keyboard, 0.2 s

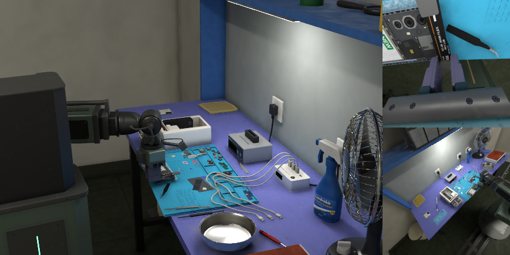R -132 724 1448, 0 100 0, 41 0 -91, 17. Camera 762, 0 36 93, 100 1 0

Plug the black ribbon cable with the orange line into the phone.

> d3 s18 e2 x2
